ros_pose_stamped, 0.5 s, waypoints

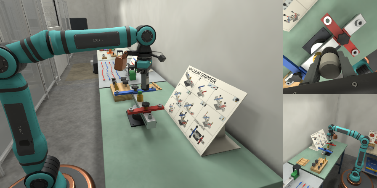R 564 -239 228, 0 -1 -100, -80 -60 1, 37. Camera 89 -813 513, 56 72 -41, 78 -62 -2
pose: {position: {x: 0.5639, y: -0.2387, z: 0.2284}, orientation: {x: 0.895, y: -0.447, z: 0.001, w: 0.005}}
gripper: {position: 0.0369}

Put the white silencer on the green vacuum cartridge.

pose: {position: {x: 0.5808, y: -0.1707, z: 0.1971}, orientation: {x: 0.939, y: -0.345, z: -0.001, w: -0.001}}
gripper: {position: 0.0271}
